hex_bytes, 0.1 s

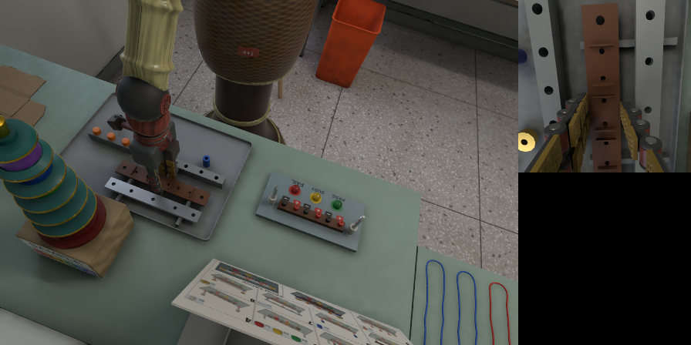R -135 708 404, 0 100 1, -34 1 -94, 35. Base. Camera 743, 11 84 53, 99 -13 0

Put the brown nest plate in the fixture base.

7FF804782808801800D43800800800
